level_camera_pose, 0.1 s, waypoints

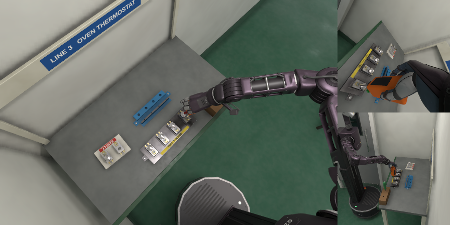R 150 778 291, -9 93 36, -89 9 -45, 36, tips 18 12 107, 20 61 105, 2 59 104, -11 58 103, -24 79 90. Base. Camera 1824, 6 95 32, 100 -6 0
R537694323491593536411509455036t500500500i500500500m500500500r500500500l500500500 B500500500

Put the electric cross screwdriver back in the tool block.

R537694323491593536411508456021t495534492i499487497m501488496r501492498
